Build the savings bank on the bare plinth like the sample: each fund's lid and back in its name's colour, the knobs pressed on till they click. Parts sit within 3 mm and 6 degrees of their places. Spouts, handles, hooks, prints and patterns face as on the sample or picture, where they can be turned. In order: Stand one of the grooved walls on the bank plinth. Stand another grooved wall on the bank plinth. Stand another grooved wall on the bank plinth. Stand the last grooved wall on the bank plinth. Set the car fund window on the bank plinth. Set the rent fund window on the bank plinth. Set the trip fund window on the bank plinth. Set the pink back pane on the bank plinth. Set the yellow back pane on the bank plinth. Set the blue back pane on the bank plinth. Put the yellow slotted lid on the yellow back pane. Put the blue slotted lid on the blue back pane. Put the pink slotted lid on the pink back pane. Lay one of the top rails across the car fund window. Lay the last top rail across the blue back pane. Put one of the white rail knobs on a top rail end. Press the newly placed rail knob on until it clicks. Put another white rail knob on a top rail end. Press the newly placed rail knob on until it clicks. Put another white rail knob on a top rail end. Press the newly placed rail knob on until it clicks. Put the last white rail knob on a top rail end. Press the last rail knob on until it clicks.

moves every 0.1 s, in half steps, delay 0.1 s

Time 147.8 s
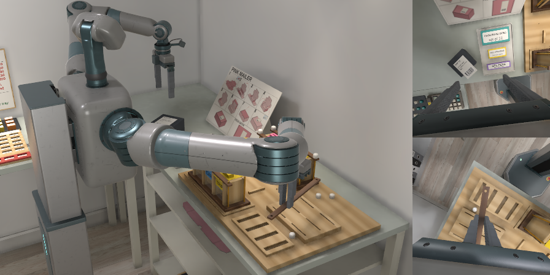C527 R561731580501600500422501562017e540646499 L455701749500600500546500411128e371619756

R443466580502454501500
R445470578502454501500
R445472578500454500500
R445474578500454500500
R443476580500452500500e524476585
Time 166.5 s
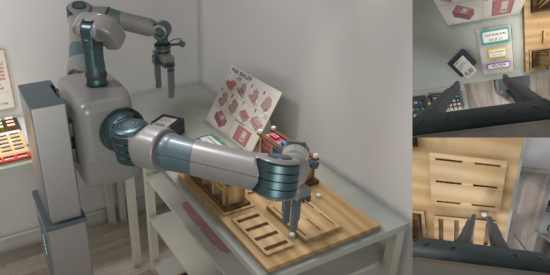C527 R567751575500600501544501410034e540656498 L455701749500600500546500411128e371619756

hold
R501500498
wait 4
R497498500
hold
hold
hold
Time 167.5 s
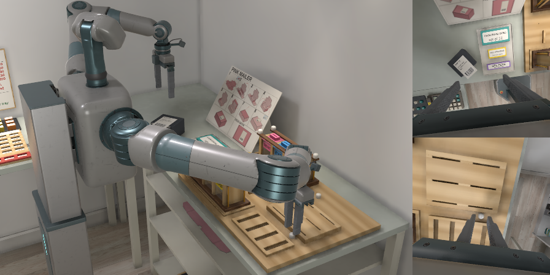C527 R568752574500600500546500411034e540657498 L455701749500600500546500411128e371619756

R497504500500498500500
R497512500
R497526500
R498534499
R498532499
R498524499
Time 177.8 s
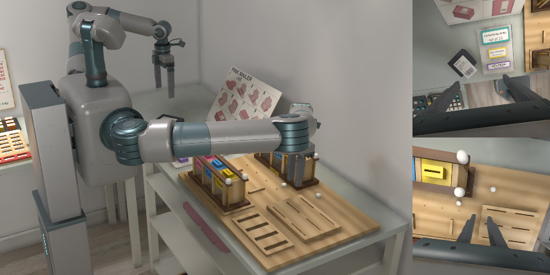C527 R580742628499600500547500411034e555654549 L455701749500600500546500411128e371619756

R603548516
R578534513
R551522508
R526510505
hold
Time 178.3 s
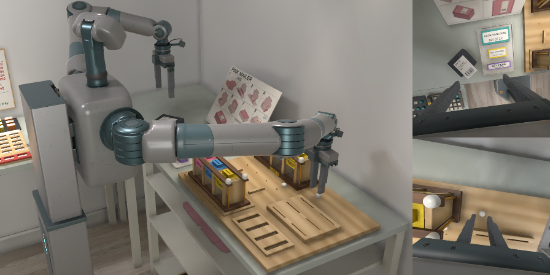C527 R600752631499600500547500412034e555663562 L455701749500600500546500411128e371619756

R503498500
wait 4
R498498499
hold
hold
R498504499
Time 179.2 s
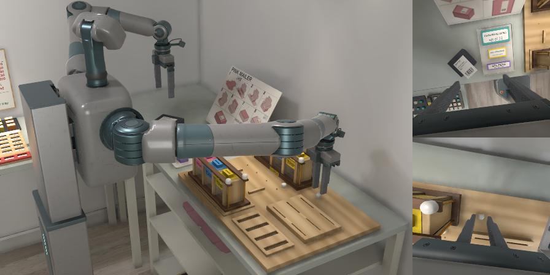C527 R602752632500600500547500412034e555664563 L455701749500600500546500411128e371619756

R498514499
R500526497
R500534497
R500532497
R498526496
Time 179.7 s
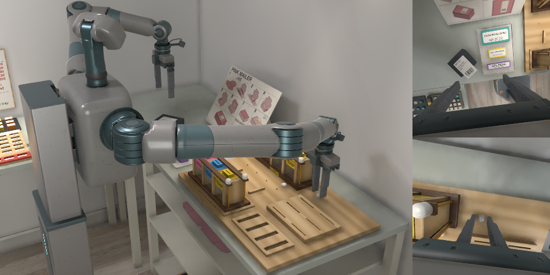C527 R602757632500600500547500412034e555666564 L455701749500600500546500411128e371619756

hold
hold
R498500499
R498500499500500500466e499500512
Re499498512
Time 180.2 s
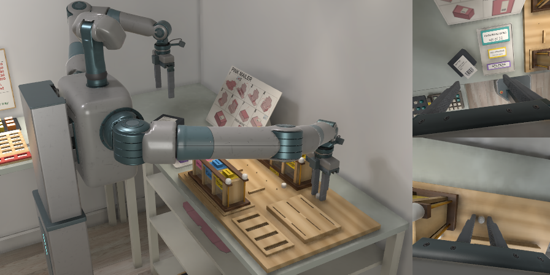C527 R602759632500600500547500412033e555668564 L455701749500600500546500411128e371619756

hold
hold
R500496497
R500484497
R500468497
R498438499
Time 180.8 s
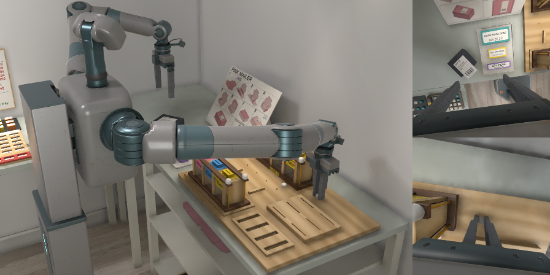C527 R602759632500600500547500412019e555667564 L455701749500600500546500411128e371619756

R497412498
R496388499
R489378502
R466384512
R438394526
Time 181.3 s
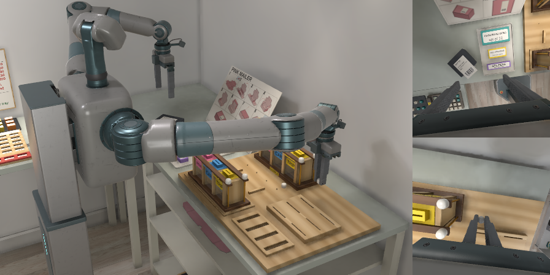C527 R601741632500600500547500412019e555657561 L455701749500600500546500411128e370619756

R410414541
R393430548e493448510
R381448554e493458520
R375458555e493464527
R373468558e491468536
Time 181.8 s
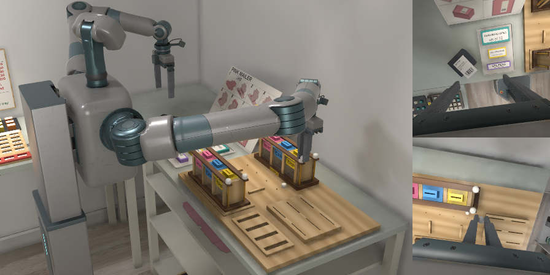C527 R584723641501600500547500412019e554645561 L455701749500600500546500411128e371619756

R370474558
R370480558
R369484560
R370490558
R370492558
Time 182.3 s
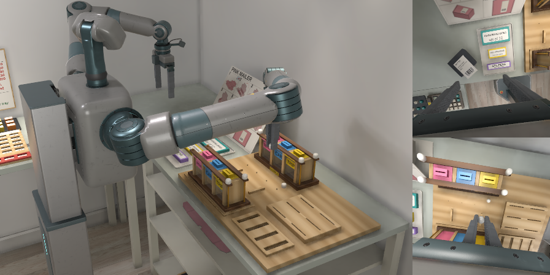C527 R556718654501600500547500412019e552638569 L455701749500600500546500411128e371619756

R370496558
R370500558e475488581
R370504558e470490587
R370508558e466490589
R370514558
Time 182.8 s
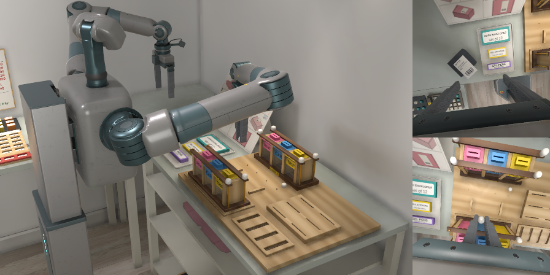C527 R529717667501600500547500412019e547635585 L455701749500600500546500411128e371619756

R376518557
R389526550
R409530539
R441532523
R469528512
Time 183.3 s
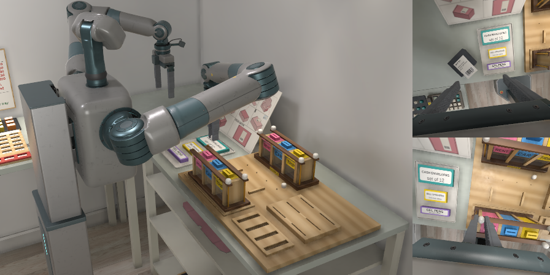C527 R504722679501600500547499412019e539636604 L454701749500600500546500411128e371619756

R489518502
R498508499
R500502497
hold
hold
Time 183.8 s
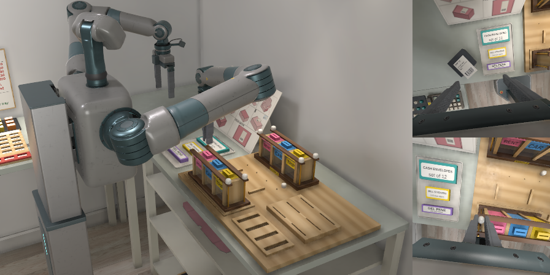C527 R500726681500600500547500412019e538638607 L455701749500600500546500411128e371619756

R500504497
R500510497
R500514497
R500514497
R500512497
R500512497
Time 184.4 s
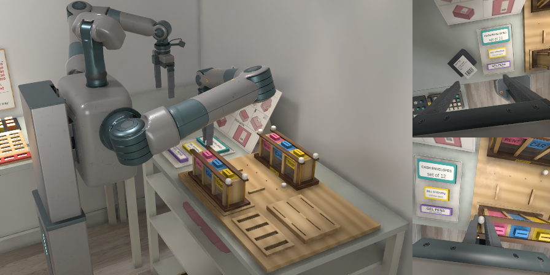C527 R500728681500600500547500412019e538640607 L455701749500600500546500411128e371619756

hold
hold
hold
hold
R498498499500500500510
R498498499500500500509
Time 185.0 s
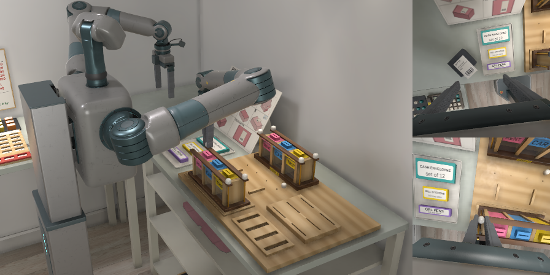C527 R500730681500600500547500412019e538641608 L455701749500600500546500411128e371619756

hold
hold
R500494497
R498484496
R498474496
R498468496
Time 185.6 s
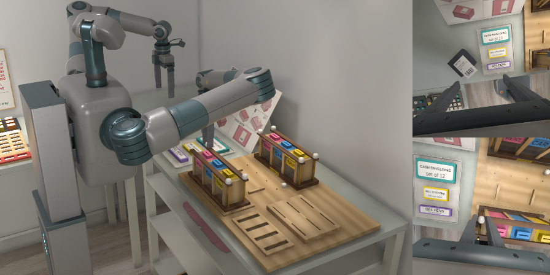C527 R500730681500600500547500412028e538641608 L455701749500600500546500411128e371619756

R500474497
R500484497
hold
hold
R500498497500500500473
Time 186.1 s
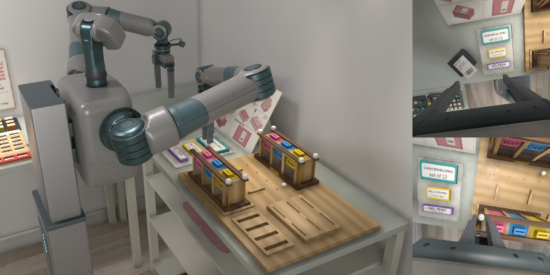C527 R500725681500600500547500412028e538638607 L455701749500600500546500411128e371619756

hold
hold
hold
R500502497
R500506497
R500512497
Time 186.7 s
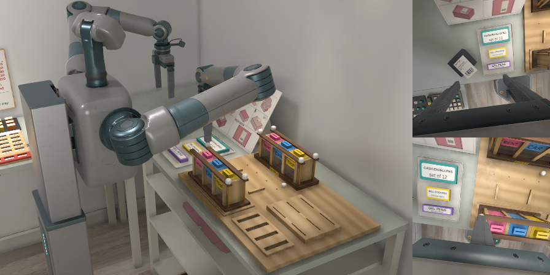C527 R500725681500600500547500412000e538638607 L455701749500600500546500411128e371619756

R498514496
R498516496e498506506
R498520496
R498526496
R498532496
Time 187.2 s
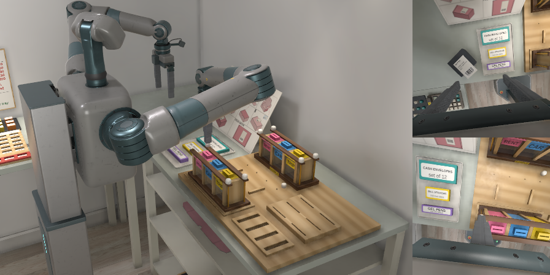C527 R500727681500600500547500412000e538638607 L454700749500600500546500411128e371618756

R498532496
R498532496
hold
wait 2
R498522496
R498508496
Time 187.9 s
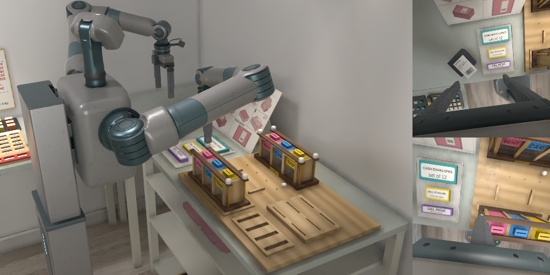C527 R500727681501600501547500412000e538639608 L454701749500600500546500411128e371618756

R498488496
R502470494
R517464487
R535470479
R564494468
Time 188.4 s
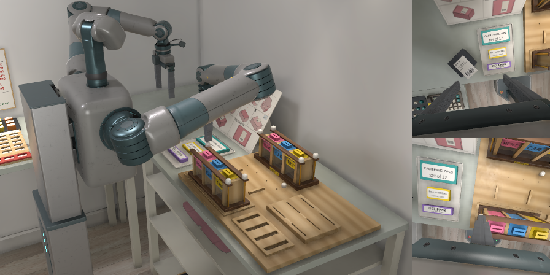C527 R501724681500600500547500412000e538637606 L455701750500600500546500411128e371619756

R589516461500500500534
R606536454
R613546452
R612550449e534536433
R612550449e530536435
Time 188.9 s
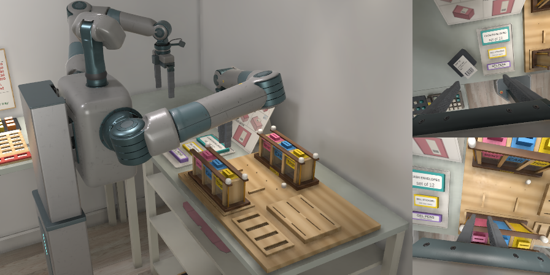C527 R522728672500600500547500412034e547642591 L455701749500600500546500411128e371619756

R612552449e527538440
R611554450501502498500e524544443
R611556450e521542448
R611556450e517542453
R612554449
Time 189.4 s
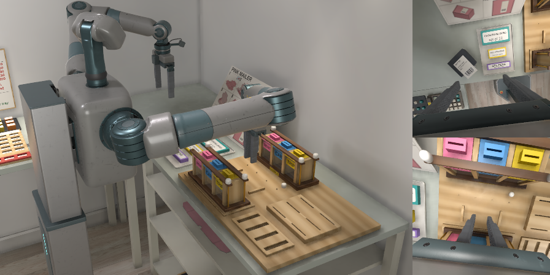C527 R543739663500600500546500411034e551649581 L455701749500600500546500411128e371619756

R612552449
R604546453
R592540459
R568528468
R547518477
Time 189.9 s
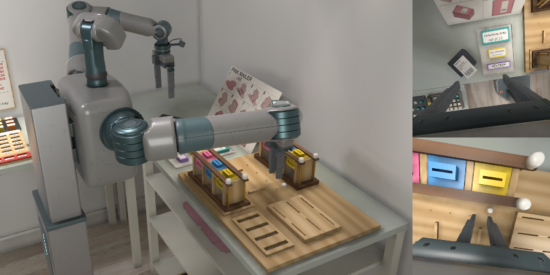C527 R566750653500600500546500411034e554657572 L455701749500600500546500411128e371619756

hold
R510502493
hold
hold
hold
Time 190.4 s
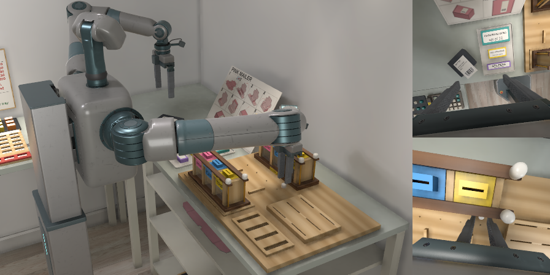C527 R572752650500600500546500411034e554659570 L455701749500600500546500411128e371619756

R498504499
R498512499
R497524498
R498534496
R498532496
R500526497
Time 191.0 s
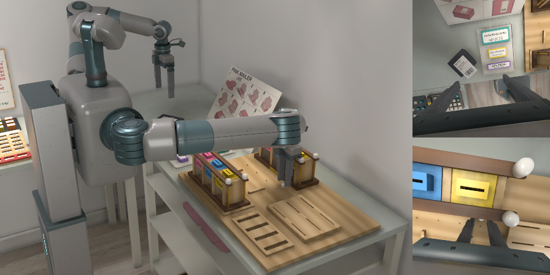C527 R572756650500600500546500411034e554661571 L455701749500600500546500411128e371619756

R501512498500498500500
R500506497
hold
R497498498500500500466
hold
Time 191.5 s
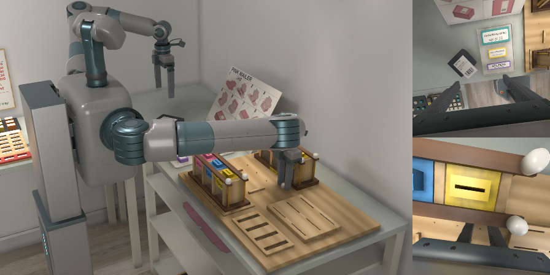C527 R572759650500600500547500412034e554663572 L455701749500600500546500411128e371619756

hold
hold
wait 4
R500498497
R500488497
R497472498
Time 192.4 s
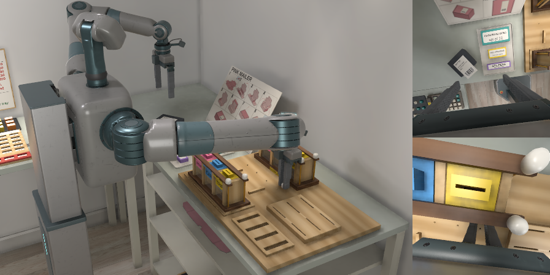C527 R572759650500600500547500412019e554663572 L455701749500600500546500411128e371619756

R480450503
R460434507e499456504
R430424518
R405424522
R387430526
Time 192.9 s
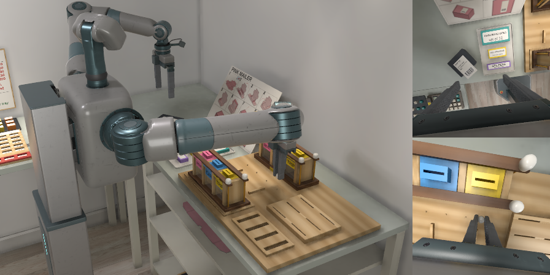C527 R565748652501600500547500412019e554656571 L455701749500600500546500411128e371619756

R380436528
R376440530
R373444531
R371448529e482460551
R370452531e478458556
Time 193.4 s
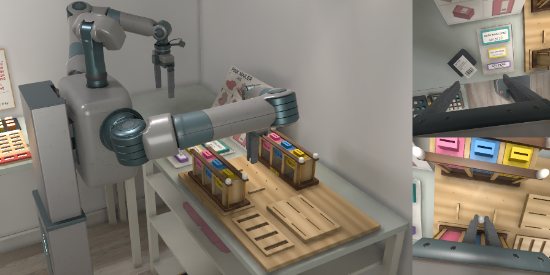C527 R539735659501600500547500412019e552646577 L455701749500600500546500411128e371619756

R370456531
R370460531
R369462530
R367464531
R367470531
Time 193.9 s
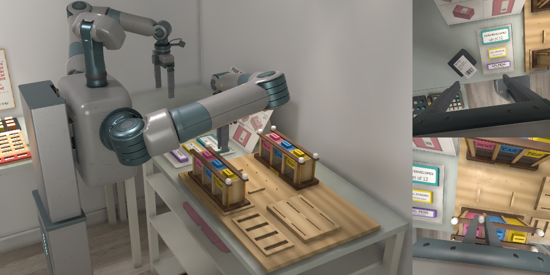C527 R512726666501600500547500411019e546638590 L455701749500600500546500411128e371619756

R371478529
R387490526e457486575
R409502519
R443514513
R472520504
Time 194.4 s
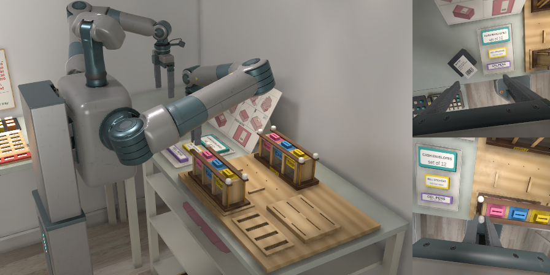C527 R488723673501600500547499412019e537633606 L454701749500600500546500411128e371618756

R491516498
hold
R500502497
hold
hold
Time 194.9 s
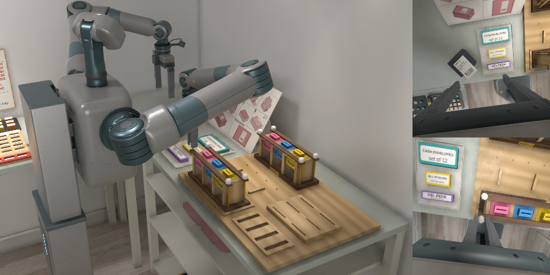C527 R486726673500600500547500412019e536635609 L455701749500600500546500411128e371618756

R498504499
R500510497
R500514497
R500514497
R500514497
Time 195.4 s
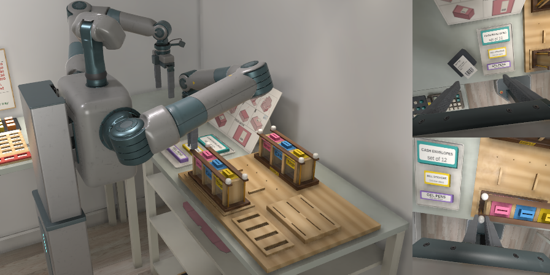C527 R486728673500600500547500412019e536636609 L455701749500600500546500411128e371618756

R498512499
R498508499
hold
hold
R500500497500500500510
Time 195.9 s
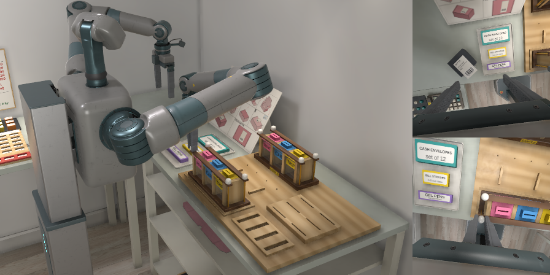C527 R486730673500600500547500412019e536638610 L455701749500600500546500411128e371618756

R500500497500500500509
R500500497
hold
R500492497
R500484497
R500474497
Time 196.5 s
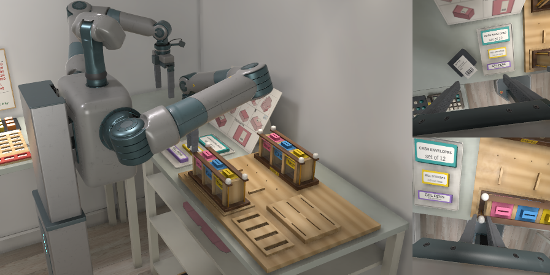C527 R486730673500600500547500412028e536638610 L455701749500600500546500411128e371618756

R500470497
R498472496
hold
hold
hold
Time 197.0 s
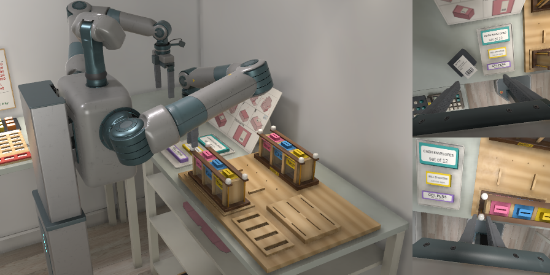C527 R486725673500600500547500412028e536635609 L455701749500600500546500411128e371618756

R498498499500500500473
hold
hold
R500498497
R500502497
R500506497
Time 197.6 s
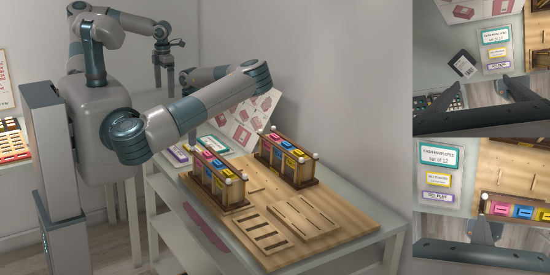C527 R485725673500600500547500412000e536635609 L455701749500600500546500411128e371618756

R500512497
R500514497
R500516497
R500522497
R500526497
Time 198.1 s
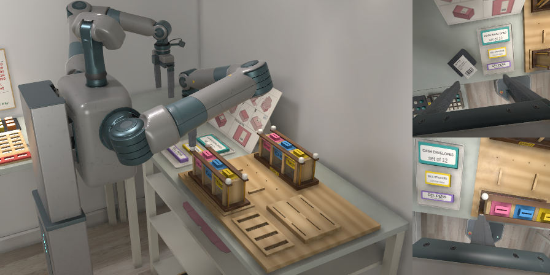C527 R486727673500600500547500412000e536636609 L454701749500600500546500411128e371618756

R500532497
R500532497
hold
hold
R500522497
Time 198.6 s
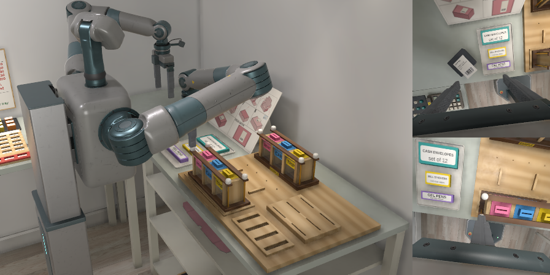C527 R486727673501600500547500412000e536637609 L454701749500600500546500411128e371618756

R500510497
R501482496e498484496
R499452492e497464488
R495416476
R489394454
R484390434
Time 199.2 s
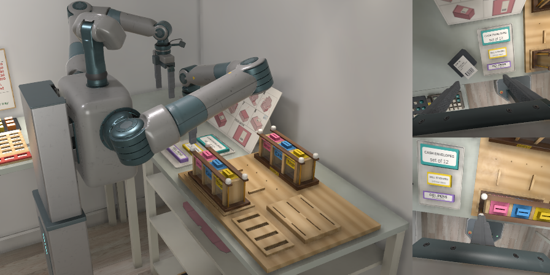C527 R486721673500600499547500411000e536632608 L455701750500600500546500411128e371619756

R484396424502500501540
R484410424500500500540
R485424432499500502540e503448445
R488444449499500502540
R492462464499500502540
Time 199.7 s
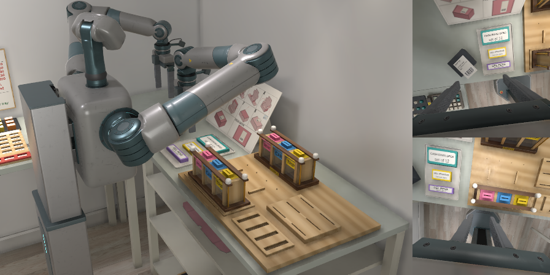C527 R483700659500600501547501412049e537618595 L455701749500600500546500411128e371619756

R493480480500500500540
R498492489500500500539
hold
R500498497
hold
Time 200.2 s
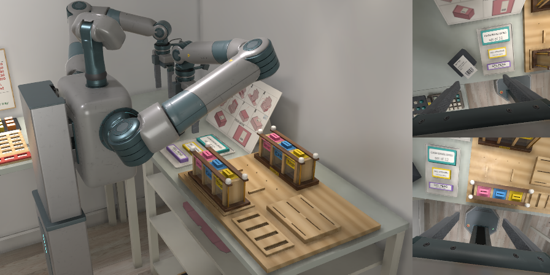C527 R482695654500600501547501412128e537614591 L455701749500600500546500411128e371619756

hold
hold
hold
hold
hold
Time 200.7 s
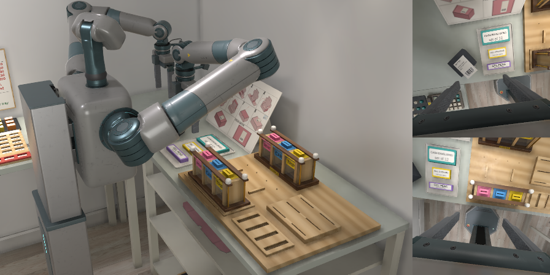C527 R482695654500600501547501412128e537614591 L455701749500600500546500411128e371619756

hold
hold
hold
hold
hold
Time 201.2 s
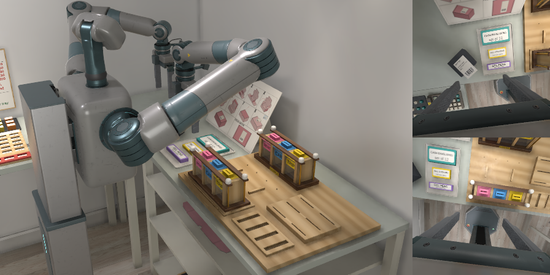C527 R482695654500600501547501412128e537614591 L455701749500600500546500411128e371619756

done
